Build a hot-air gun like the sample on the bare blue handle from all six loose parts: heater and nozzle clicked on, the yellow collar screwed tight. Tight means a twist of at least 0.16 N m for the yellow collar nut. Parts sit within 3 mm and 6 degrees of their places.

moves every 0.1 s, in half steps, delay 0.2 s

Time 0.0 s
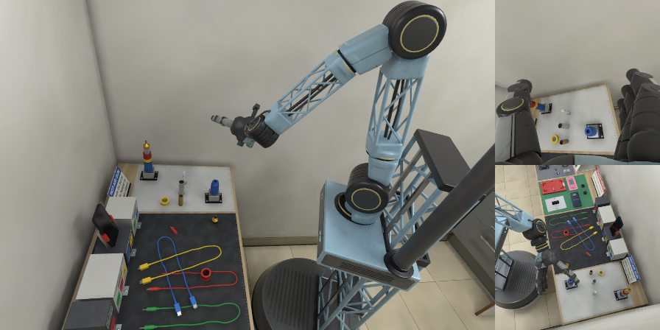C539 R514654491471553580591542505152t500408676i530590678m500590678r470590678e607528429

hold
R500498500
R500492500e500492500
R500484500e500484500
R500478500e498476501
R500472500e498470501
R500464500e498462501
R500456500e502456499
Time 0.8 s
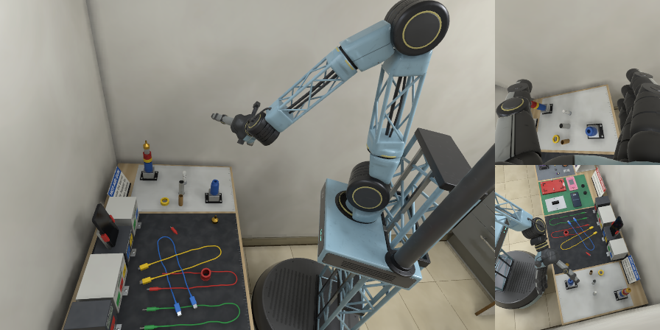C539 R514650491471553580591542505152t500408676i530590678m500590678r470590678e607523428

R500450500e506454498
R500446500e509454496
R500448500e507454497
R500452500e504456499
R500460500e498458501
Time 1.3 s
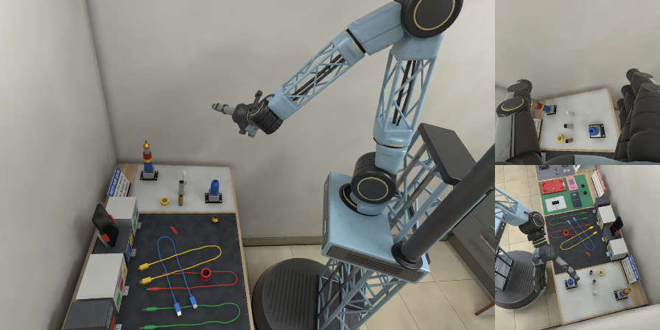C539 R514638491471553580591542505152t500408676i530590678m500590678r470590678e608512428

R501460502e498458501
R501458502e500458500
R500458500e500458500
R500458500e500458500
R500458500e500458500
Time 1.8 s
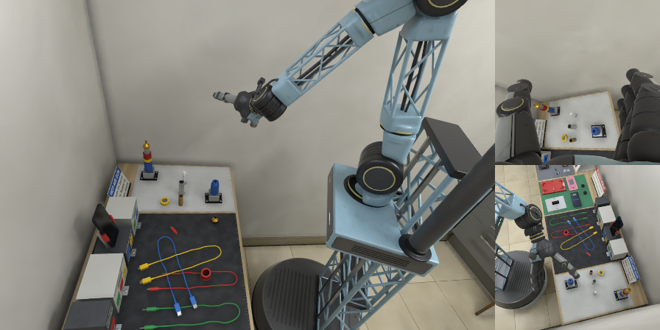C539 R514627491471553580591542505152t500408676i530590678m500590678r470590678e608501428

R500458500e500458500
R502460499e498458501
R500456500e500456500
R500456500e500456500
R500458500e498456501
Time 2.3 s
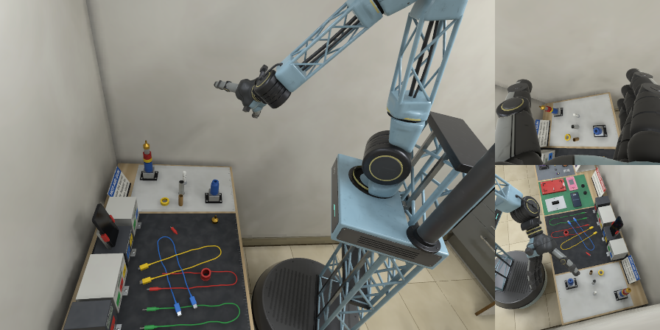C539 R514616491471553580591542505152t500408676i530590678m500590678r470590678e608490428

R500456500e500456500
R500456500e500456500
R500458500e498456501
R500458500e498456501
R500456500e500456500
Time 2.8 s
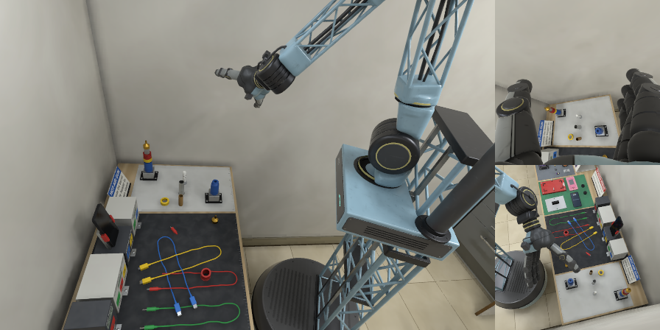C539 R514603491471553580591542505152t500408676i530590678m500590678r470590678e608478428

R500454500e502456499
R500454500e502456499
R500458500e498458501
R500460500e498458501
R500458500e498458501
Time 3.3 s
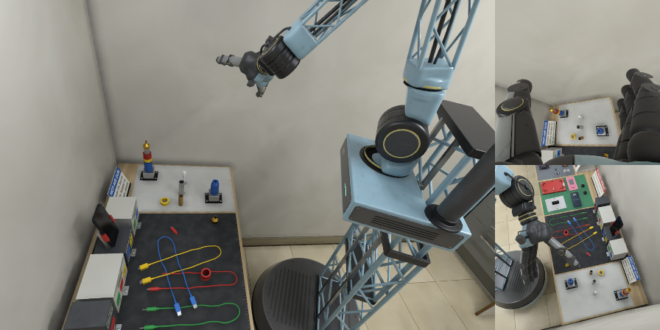C539 R514593491471553580591542505152t500408676i530590678m500590678r470590678e608467428

R500454500e502456499
R500456500e500456500
R501458502e498458501
R501458502e500458500
R500460500e498458501
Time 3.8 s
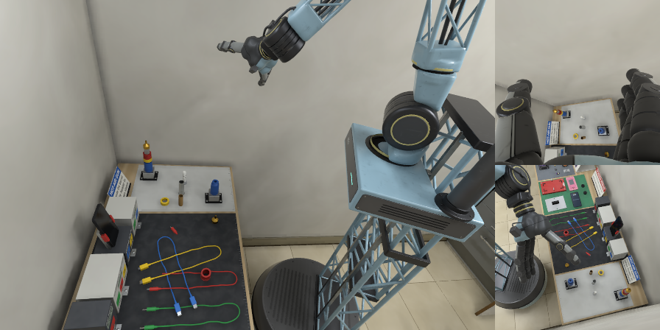C539 R514582491471553580591542505152t500408676i530590678m500590678r470590678e608456428

R502458499e498458501
R500458500e498456501
R500460500e494458502
R500468500e489460504
R500476500e491470504
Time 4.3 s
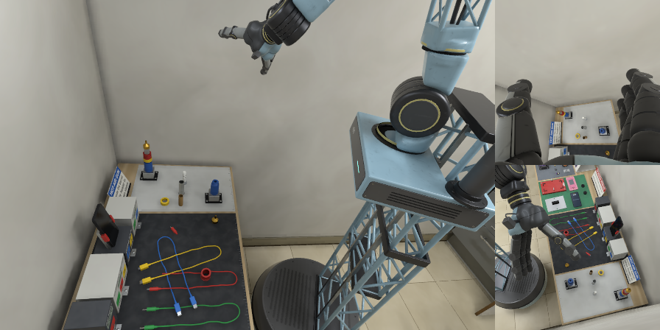C539 R514571491471553580591542505152t500408676i530590678m500590678r470590678e608445428

R500484500e496482501
R500492500e500492500
hold
hold
hold
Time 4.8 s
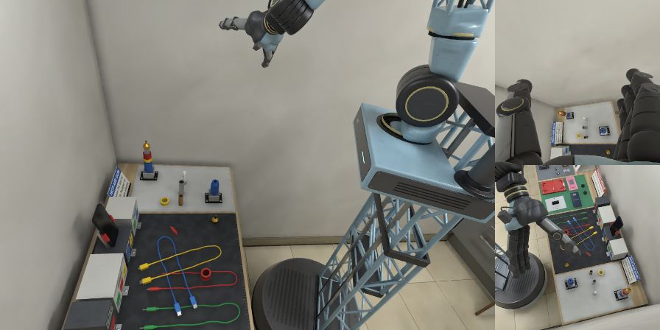C539 R514567491471553580591542505152t500408676i530590678m500590678r470590678e606440429

Ri500503499r500503499
Ri500513494r500513494
Ri500520490r500520490
Ri500527483r500527483
Ri500521485r500521485
Ri500513490r500513490
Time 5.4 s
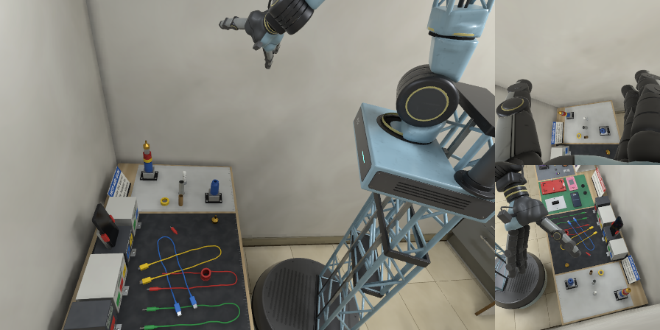C539 R514567491471553580591542505152t500407676i530615665m500590678r470615665e607440429

Ri500507494r500507494
hold
hold
R490510502496502501500t500504500m500497500
R475524501491508504500t500507500m500493500
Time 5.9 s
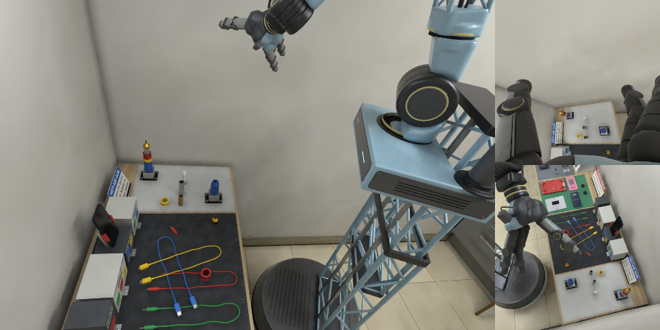C539 R514567491471553580591542505152t500407676i530624657m500590678r470624657e607440429

R465540503479518508500t500510500m500490500
R463550505470528516500t500510499m500490499
R472552504464536522500t500509499m500490499
R480546503462540525500t500508500m500490500
R482542504463542527500t500507500m500490500
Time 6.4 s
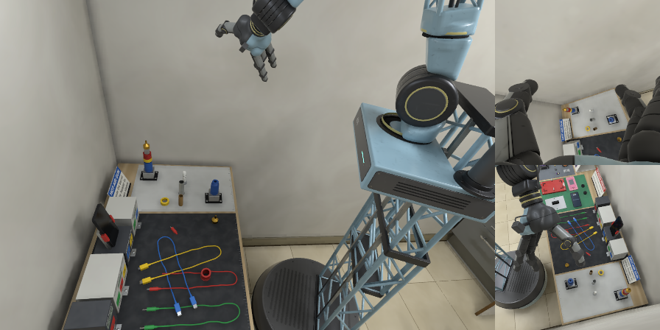C539 R507578492481567572582551474129t500422676i530625657m500574678r470625657e596444434

R482542504465544526500t500506500m500489500
R484544504465544526500t500507500m500489500
R484544504465544526500t500507500m500489500
R487544505467544525500t500508499m500489500
R487544505469544525500t500509499m500489500
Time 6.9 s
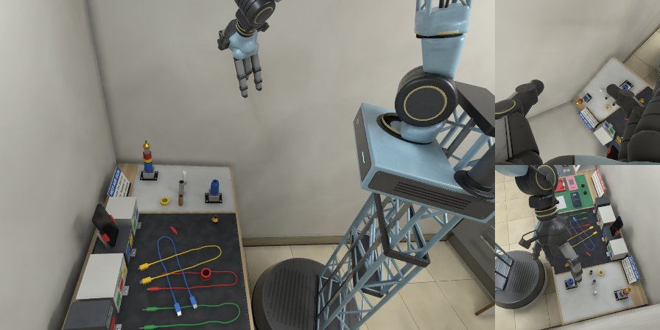C539 R502590492488583554549552430103t500431676i530625657m500558678r470625657e589447441

R487544505469546527500t500509500m500489500
R484544504469546527500t500509500m500489500
R489544504471546526500t500509500m500488500
R489546504473548525500t500509500m500488500
R488546502472548523500t500509500m500489500
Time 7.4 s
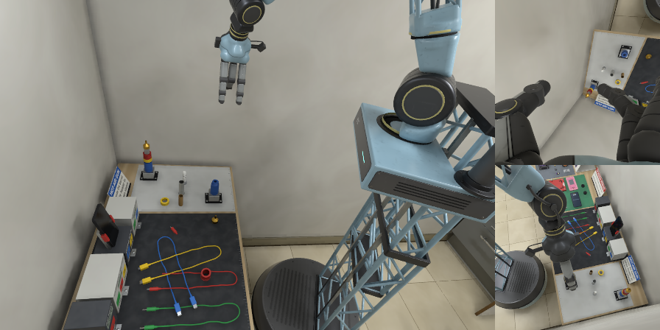C539 R499601493488592538508539408076t500443676i530625657m500542678r470625657e583451449

R485546501472548523500t500510500m500495500
R488546502473550525500t500511500m500496500
R491548504475550524500t500512500
R490548502476550522500t500512500
R487548501476550522500t500504499i500499501m500493498r500499501
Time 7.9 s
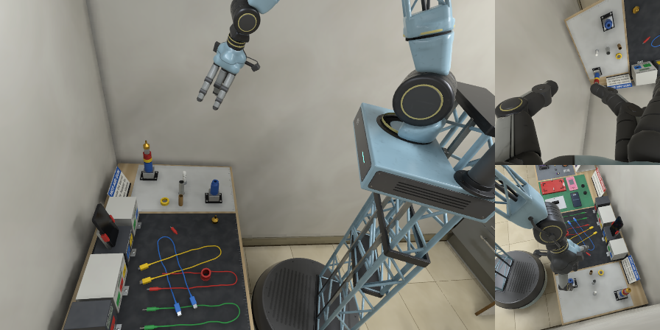C539 R496613493481595523459514410052t500457676i530625657m500532678r470625657e577456457

R488548502476552522500t500513497i500494505m500477493r500494505
R490550502477552524500t500502500i500501500m500502500r500501500
R489550500478552521500t500503500i500501499m500502501r500501499
R489550500478552521500t500499501m500513503
R488550502477554519500i500501499r500501499
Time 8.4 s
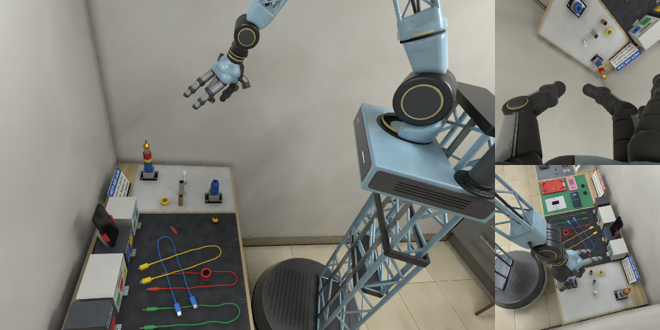C539 R492626493471595515422486439035t500466675i530623658m500525676r470623658e570462462

R490550502477554519500m500505501
R487550501477554519500
R489552500477552519500
R489550500477552517500
R490548502477552517500
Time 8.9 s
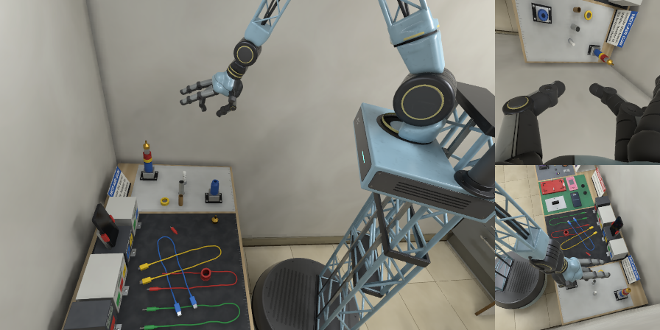C539 R489639493462592512408463487042t500466675i530624657m500531678r470624657e561471468

R489548500475552518500
R489548498475552518500
R490548502475552518500
R488546502475552518500
R487548501477554517500e484552542
